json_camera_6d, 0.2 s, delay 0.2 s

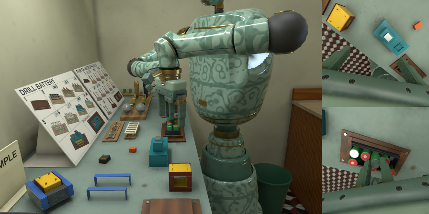R 38 38 985, 3 96 29, -47 -24 85, 21. L 31 31 720, 4 96 29, -47 -24 85, 110. Base. Camera 1198, -3 -96 -29
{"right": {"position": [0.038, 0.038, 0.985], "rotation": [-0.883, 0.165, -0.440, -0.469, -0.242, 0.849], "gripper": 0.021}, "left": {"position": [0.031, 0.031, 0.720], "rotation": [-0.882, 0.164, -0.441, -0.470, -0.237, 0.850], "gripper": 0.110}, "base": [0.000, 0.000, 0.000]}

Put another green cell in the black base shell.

{"right": {"position": [0.038, 0.049, 0.989], "rotation": [-0.883, 0.164, -0.440, -0.469, -0.242, 0.850], "gripper": 0.000}, "left": {"position": [0.031, 0.031, 0.720], "rotation": [-0.882, 0.164, -0.442, -0.470, -0.237, 0.850], "gripper": 0.110}, "base": [0.000, 0.000, 0.000]}
